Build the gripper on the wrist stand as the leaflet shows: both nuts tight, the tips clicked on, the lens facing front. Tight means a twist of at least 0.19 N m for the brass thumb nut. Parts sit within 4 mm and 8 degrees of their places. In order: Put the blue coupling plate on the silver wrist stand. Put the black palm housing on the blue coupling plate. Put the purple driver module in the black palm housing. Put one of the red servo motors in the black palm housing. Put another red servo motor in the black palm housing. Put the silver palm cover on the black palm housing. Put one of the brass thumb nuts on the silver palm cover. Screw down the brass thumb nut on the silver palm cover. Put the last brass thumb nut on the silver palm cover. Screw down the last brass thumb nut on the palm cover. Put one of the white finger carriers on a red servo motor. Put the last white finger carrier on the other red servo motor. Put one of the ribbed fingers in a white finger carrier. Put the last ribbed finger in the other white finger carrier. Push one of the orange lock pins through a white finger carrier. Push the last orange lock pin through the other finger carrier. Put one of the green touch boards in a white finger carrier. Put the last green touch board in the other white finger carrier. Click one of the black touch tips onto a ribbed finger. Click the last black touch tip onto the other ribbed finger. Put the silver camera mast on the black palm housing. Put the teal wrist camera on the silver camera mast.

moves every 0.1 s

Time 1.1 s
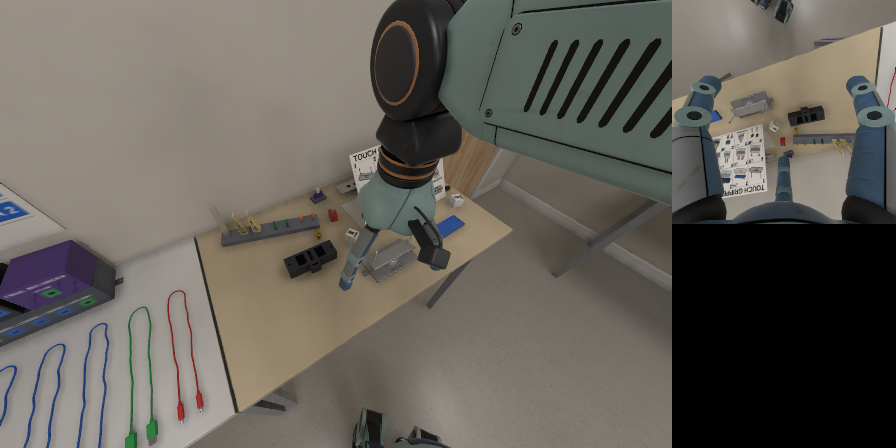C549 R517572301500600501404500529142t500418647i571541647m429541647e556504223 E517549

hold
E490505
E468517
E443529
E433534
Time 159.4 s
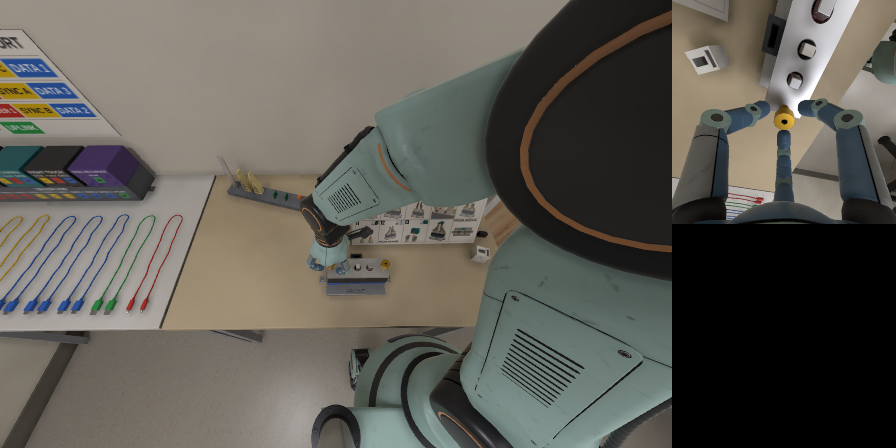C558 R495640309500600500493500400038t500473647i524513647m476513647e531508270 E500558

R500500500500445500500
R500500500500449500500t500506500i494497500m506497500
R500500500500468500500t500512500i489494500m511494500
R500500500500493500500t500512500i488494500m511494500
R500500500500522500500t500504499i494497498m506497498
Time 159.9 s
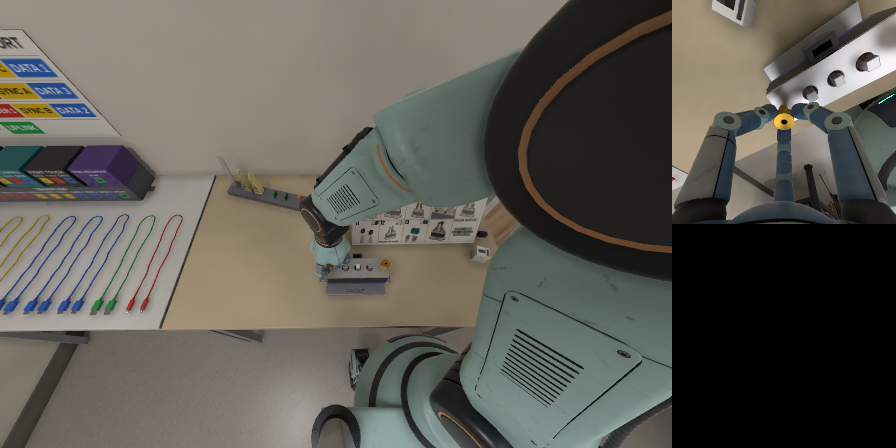C558 R495640309500600500544500410021t500482647i516509648m484510648e531508270 E500558

R500500500500544500500t500512493i483490489m517490489
R500500500500554500500t500523486i471484477m529482477
R500499501500556500500t500528481i465481470m534479470
R500499501501556500500t500528482
R500499501501555500500m532478471
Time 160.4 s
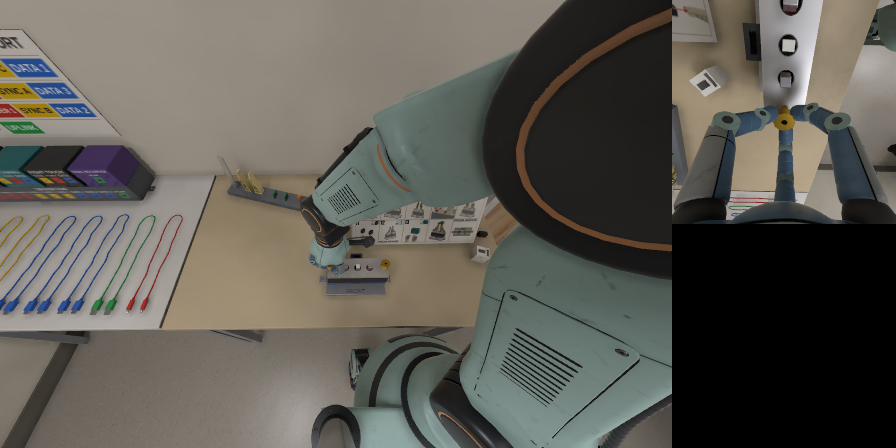C558 R495641309500600500448500415017t500484645i514508646m487510645e531509270 E500558

R500498500500554500500m532477472
R500498500500555500500i466480471
R500498501500556500500
R500498501500556500500
R500498501500555499500
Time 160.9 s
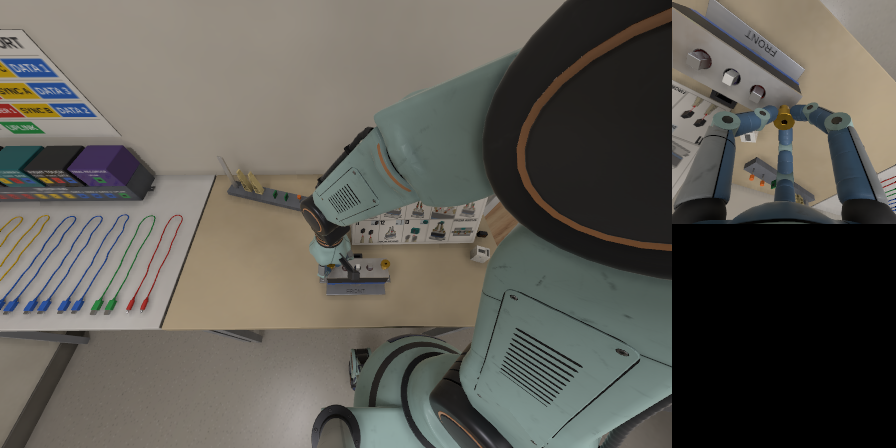C558 R495641309500600500400500501017t500484645i514508646m487510645e531508270 E500558

R500498501500556499500
R500498500500555500500m531477472
R500498500501555500500
R500498501501555500500
R500498501500556500500
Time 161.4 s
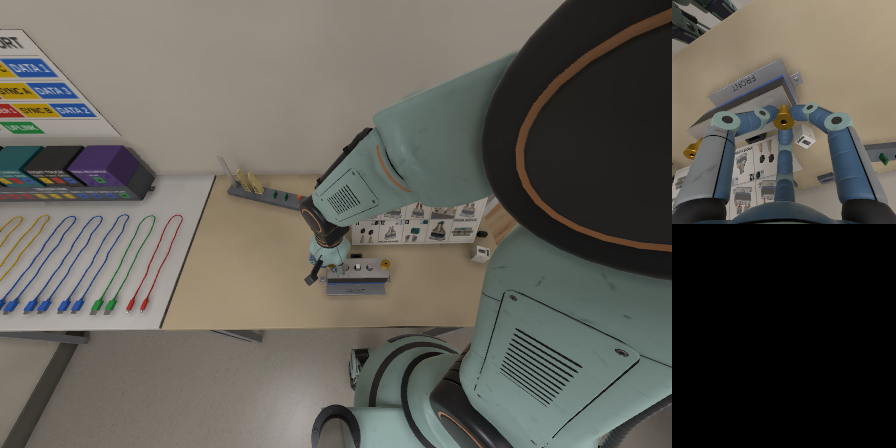C558 R495641309500600500450500587017t500484645i514508646m487510645e531508270 E500558

R500498500500555500500m530476472
R500498500500554499500
R501498500500555499500
R501498500500555500500
R501498500501555500500
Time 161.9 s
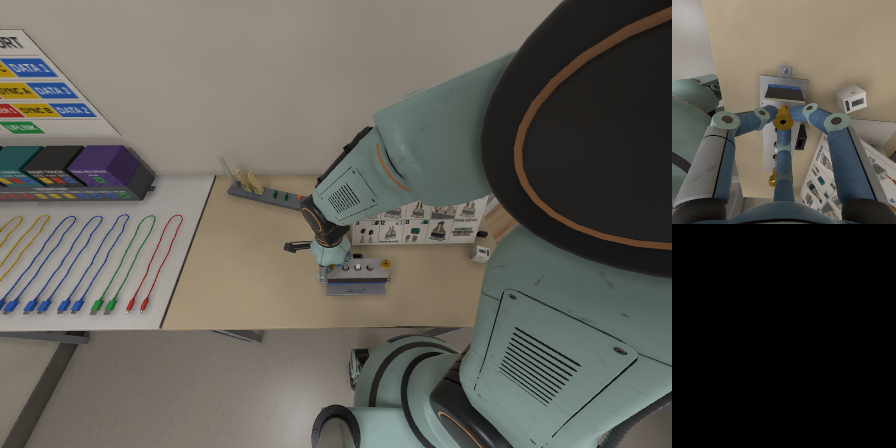C558 R495641309500600500549500587017t500483645i513508646m486508645e531509270 E500558

R500498500501555500500
R500498500500555500500i468480472
R500498500500555500500
R500498500500556499500
R500498500500555499500
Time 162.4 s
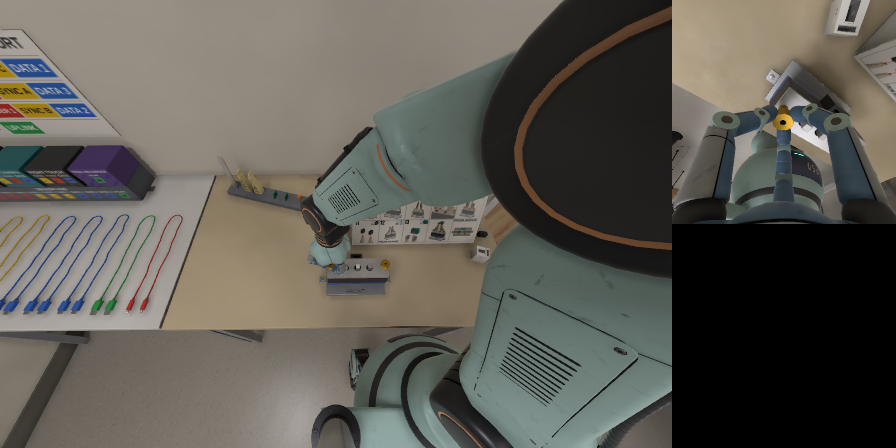C558 R495641309500600500600500502017t500483645i513508646m485508646e531509270 E500558

R500498500500555500500
R500498500501551500500
R499498500500533499500
Ri469479472
R499498500500502500500
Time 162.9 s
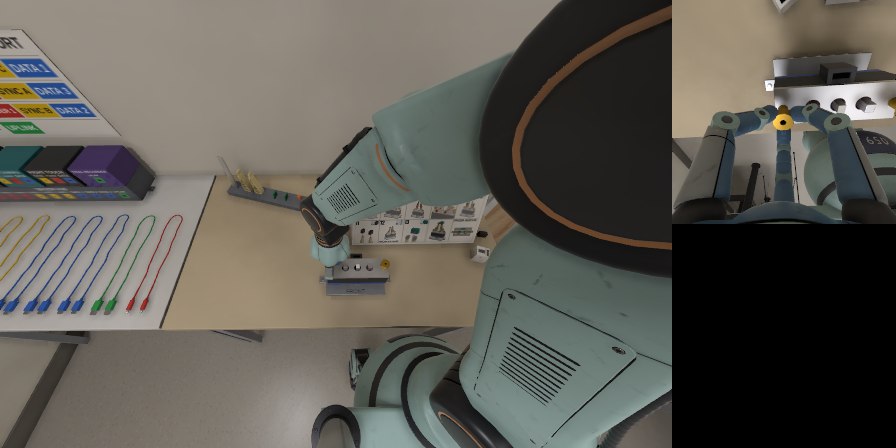C558 R495641308500600500584499446017t500483645i513508646m485508646e531509270 E500558

hold
hold
R500498501500500500500t500522487i475483481m525482481
R500498501500497500500t500508496i491493495m509493495
R499498500500478500500t500499500i501500500m499500500
R499499500500457500500t500497500i503501500m498501500
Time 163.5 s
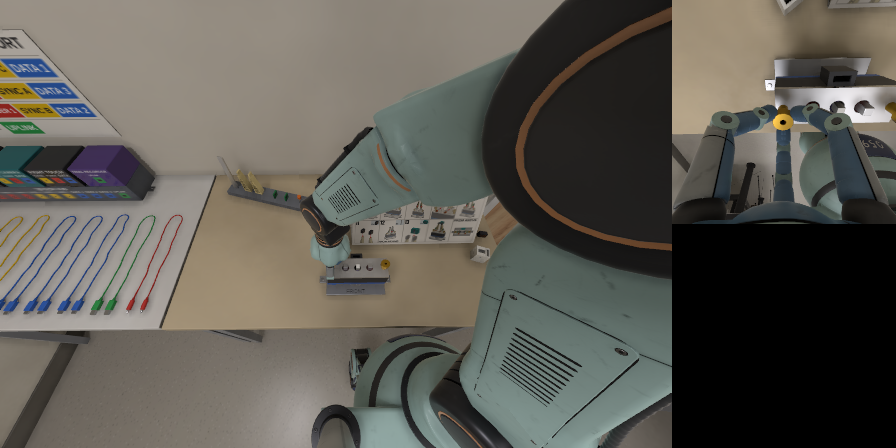C558 R495641309500600500590500457020t500482646i514509646m484509646e531509270 E500558

R500499500500446501500t500495500i504502500m497502500
R500500500500444501500t500491501i509504500m494505500
R500500500500444500500t500493501i509504500m494505500
R500500500499445500500i506502500m496503500
R500500500499445500500m498501500
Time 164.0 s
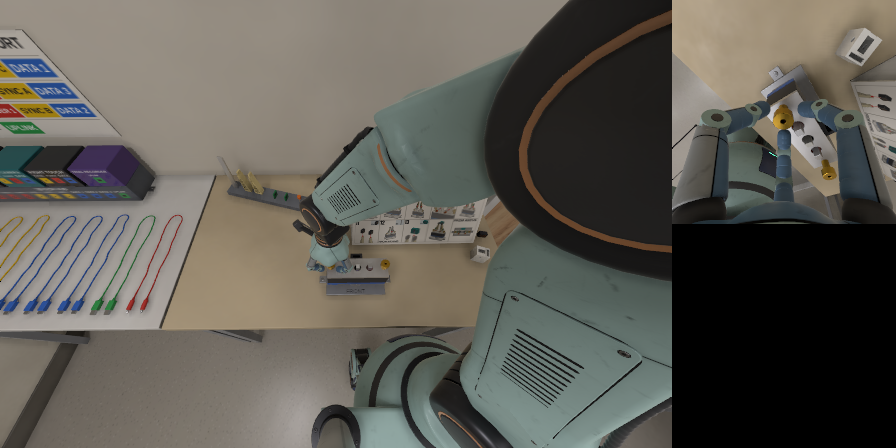C558 R495640309500600500584500555038t500473647i523514646m477514646e531508270 E500558

R500500500500445500500
R500500500500445500500
R500500500500445500500
R500500500499444500500
R500500500499444501500
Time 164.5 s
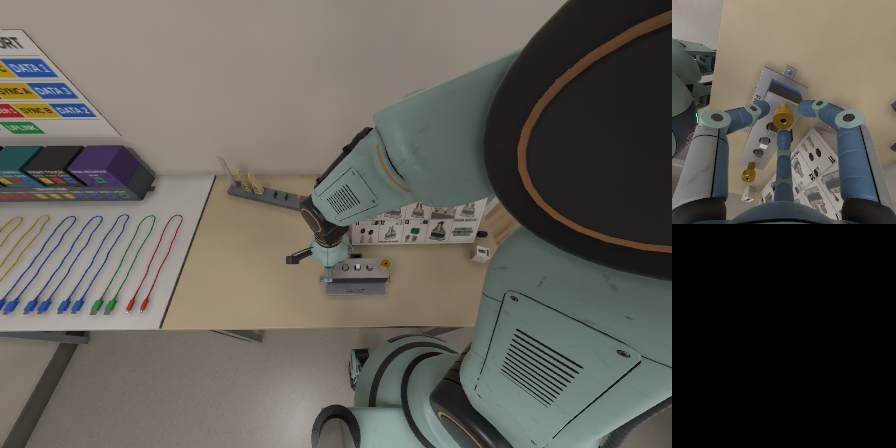C558 R495640309500600500495500600038t500473647i524513646m477514646e531508270 E500558

R500500500500444501500
R500500500500445500500
R500500500500445500500
R500500500500445500500
R500500500500444500500
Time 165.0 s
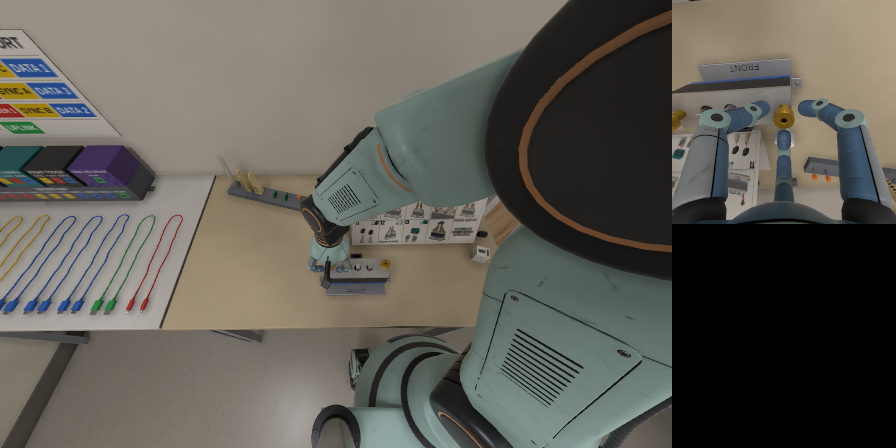C558 R495640309500600500411500546038t500473647i524513646m477514646e531508270 E500558

R500500500500445500500
R500500500499445500500
R500500500499445500500
R500500500500444500500
R500500500500445501500
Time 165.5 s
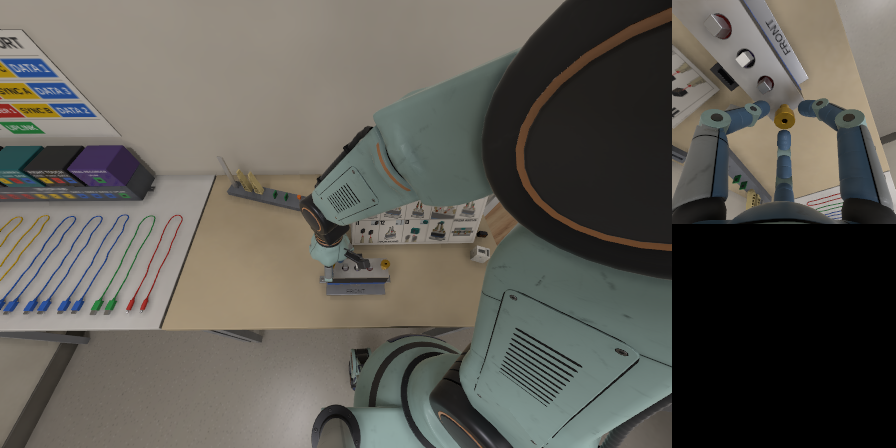C558 R495640309500600500416500446038t500473647i524513646m477514646e531509270 E500558

R500500500500445501500
R500500500500445500500
R500500500500444500500
R500500500500444500500
R500500500500444500500
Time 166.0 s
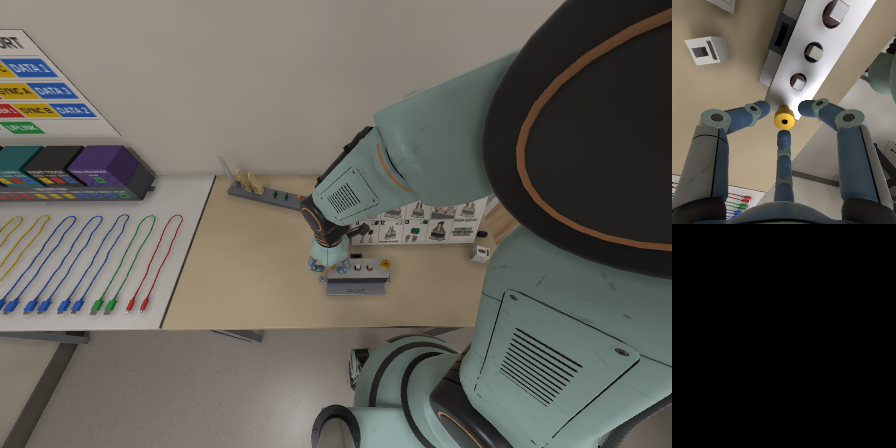C558 R495641309500600500503500400038t500473647i524513646m477514646e531509270 E500558

R500500500500448500500t500506500i495498500m505497500
R500500500500468501500t500512500i490495500m510494500
R500500500500494501500t500512500i490495500m510494500
R501500500500523500500t500505500i491495500m509495500
R500500500500545499500i499499499m501499499
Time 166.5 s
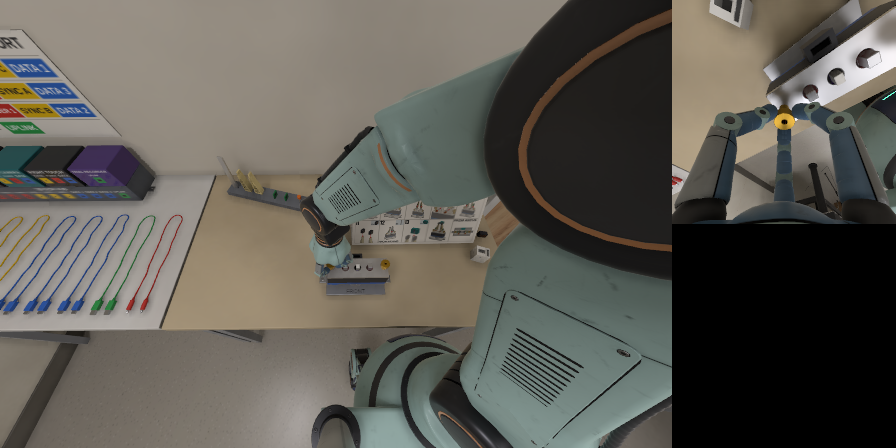C558 R495640309500600500537500407021t500483647i516509647m484510648e531508270 E500558

R500500500500554499500t500513493i486492491m515490490
R500500500500555500500t500524486i473485480m528483479
R500500500500554500500t500531479i464481470m535478469
R500499500500555500500t500530480i466481471m534478470
R500499500500555499500i466481472
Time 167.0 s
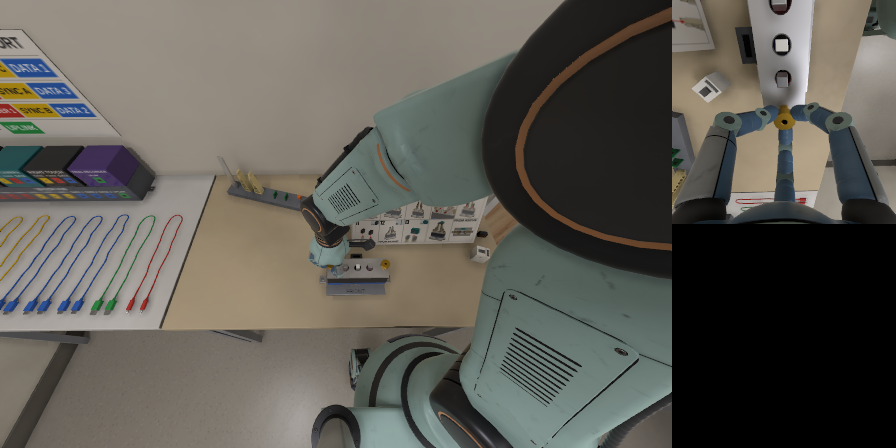C558 R495641308500600500440500420017t500484646i515509645m487510646e531509270 E500558

R500499500500556499500t500529481m532477471
R500499500501554500500
R500499500501555500500
R500499500500555500500
R500499501500555500500
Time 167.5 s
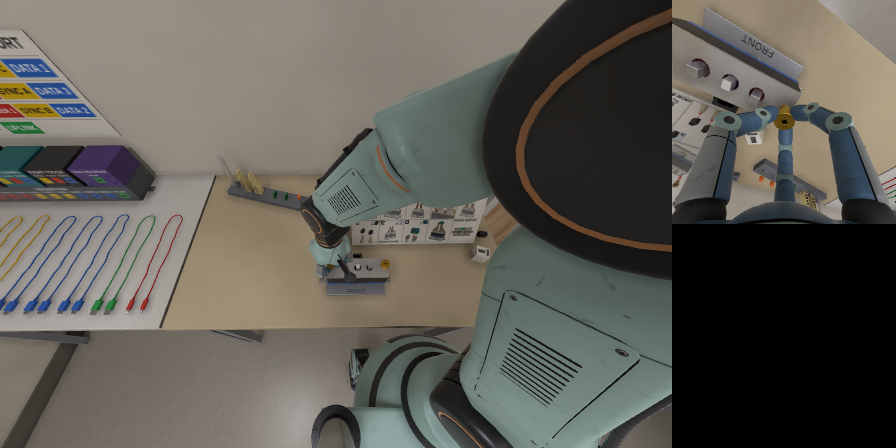C558 R495641309500600500401500511017t500484646i515509645m487510646e531509270 E500558

R500499501500556500500
R500499500500556500500
R500499501500555500500m531476471
R500499501500555500500
R500499501500555500500
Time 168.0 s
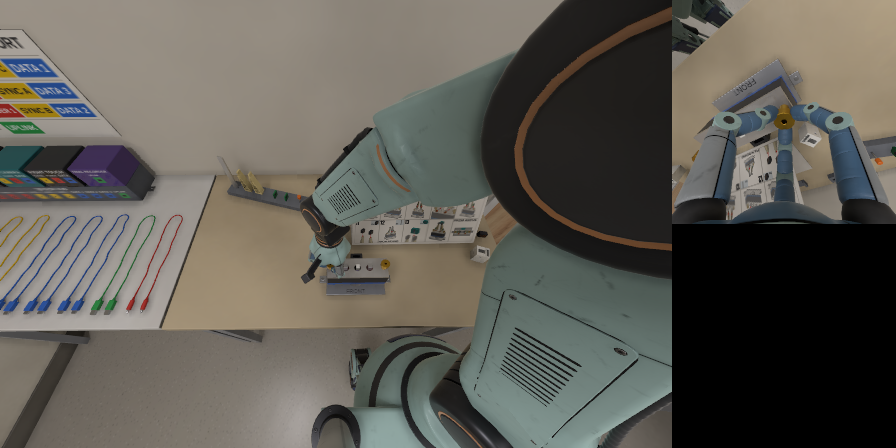C558 R495641309500600500459500591017t500484646i515508645m487509646e531509270 E500558

R500499501500555500500
R500499501500555499500
R500499501500554499500
R500499501501555500500
R500499500501555500500
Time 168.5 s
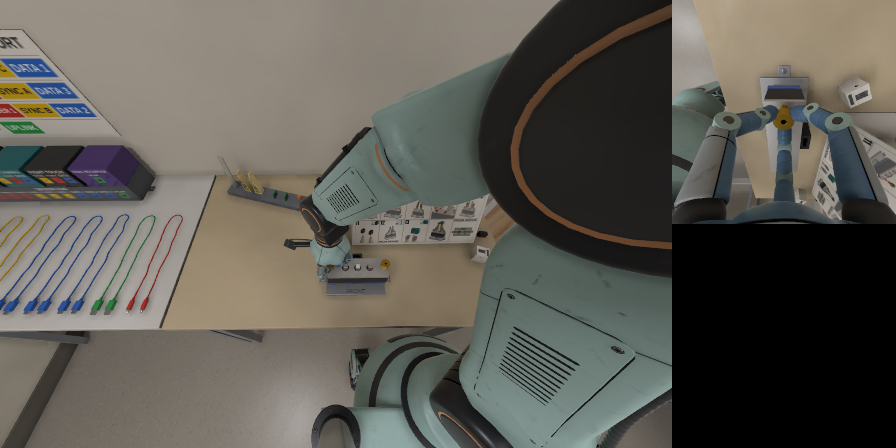C558 R495641309500600500557500582017t500484646i514509645m486509646e531509271 E500558

R500499500500555500500
R500499501500555500500
R500499500500556499500i468480473m532476471
R500499500501555499500
R500499500501554499500
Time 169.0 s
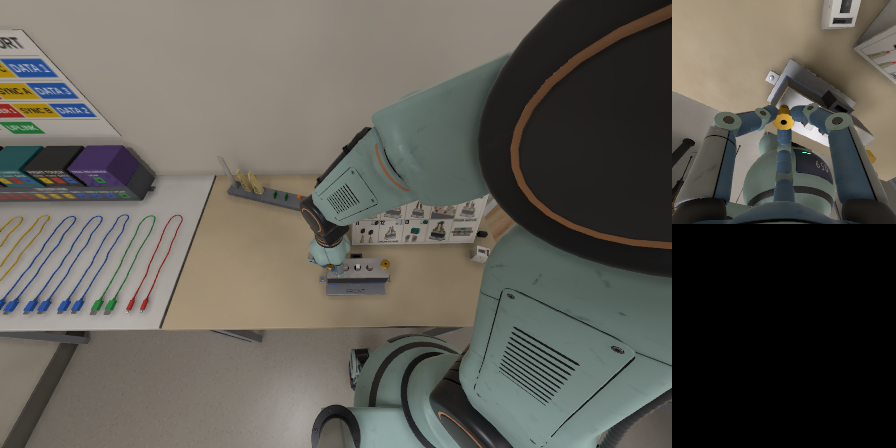C558 R495641309500600500600500493017t500484646i514509645m486509646e531509270 E500558

R500499500500551500500
R500499501500532500500
hold
R500499500
R500499500500500500500
Rt500523487i475484482m525480480
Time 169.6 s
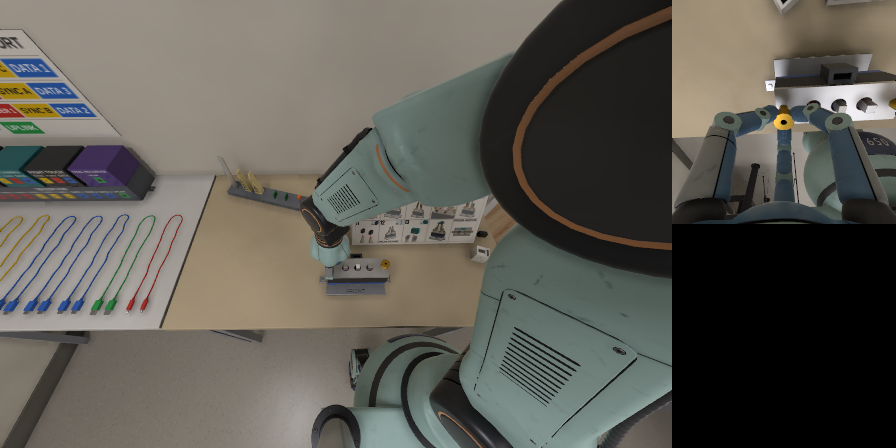C558 R495641309500600500584500446017t500484646i514509645m486509646e531509270 E500558

R500499500500501500500t500508496i491494495m509492495
R500499500500498500500t500499500i501500500m499500500
R500499500500478500500t500497500i502502500m498501500
R500499500500456500500t500496500i504502500m496502500
R500500500500446500500t500491500i508504500m493505500
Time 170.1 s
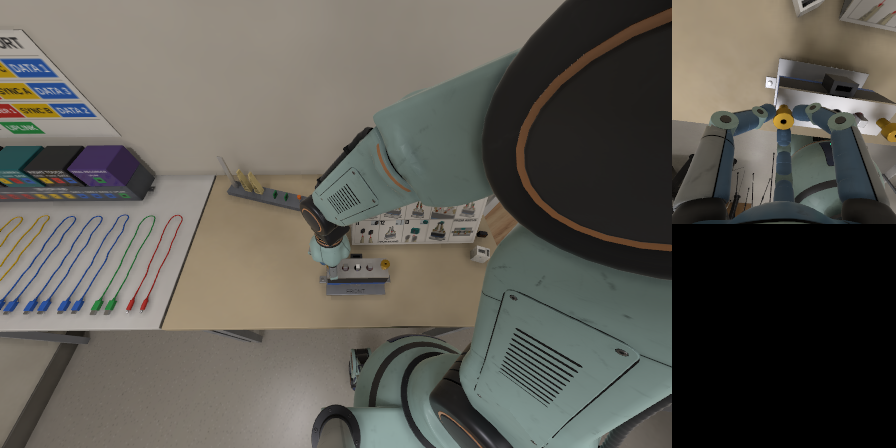C558 R495641309500600500597500476024t500480646i516511646m483510646e531508270 E500558

R500500500500445500500t500490500i508503500m493504500
R500500500499445500500t500494500i505502501m495503500
R500500500499445500500t500499500m498501500
R500500500500445501500
R500500500500445501500
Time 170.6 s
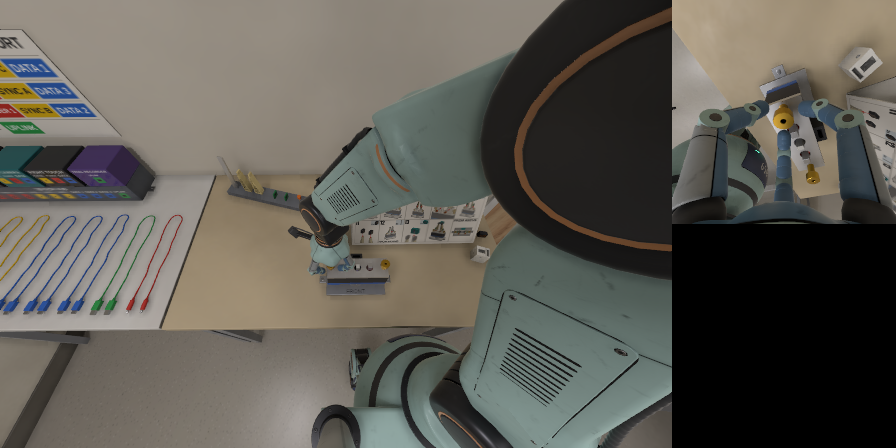C558 R495641308500600500570500571039t500472646i524514647m476514646e531508270 E500558

R500500500500444500500
R500500500500444500500
R500500500499445500500
R500500500499445500500
R500500501500445500500
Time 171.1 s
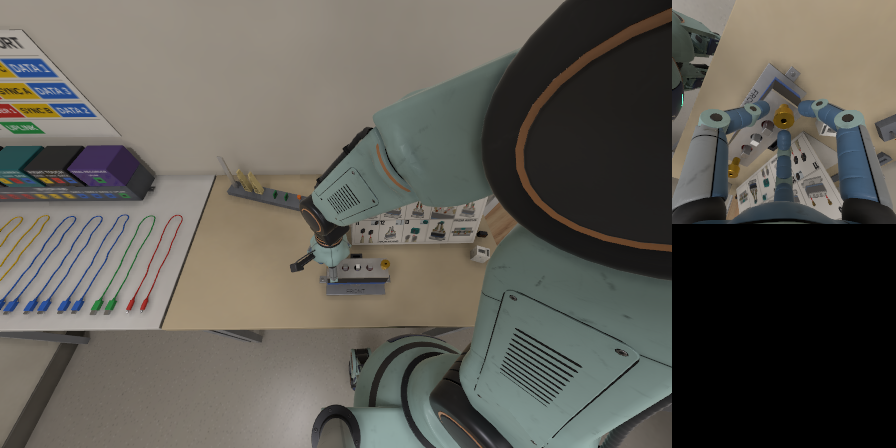C558 R495641309500600500474500597039t500473646i524514647m476514646e531509270 E500558

R500500500500445501500
R500500500499444500500
R500500500500445500500
R500500500500445500500
R500500500500444500500
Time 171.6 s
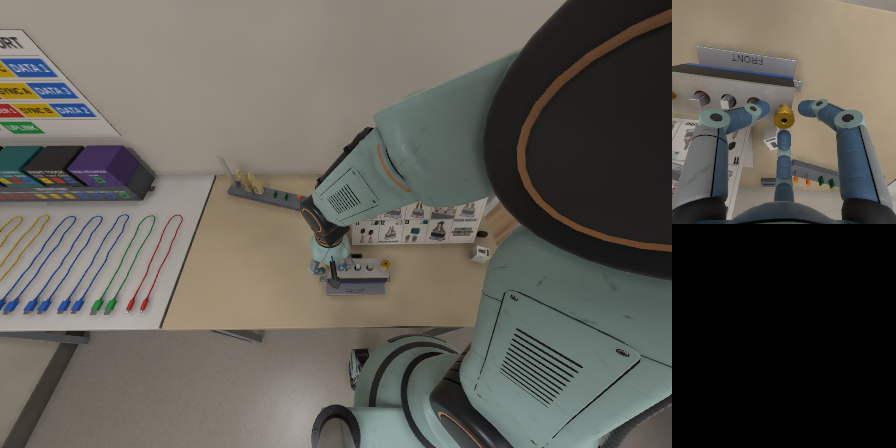C558 R495641309500600500404500527039t500473646i524514647m476514646e531508270 E500558

R500500500500445500500
R500500500500444500500
R500500500499445500500
R500500500499444500500
R500500500500445501500
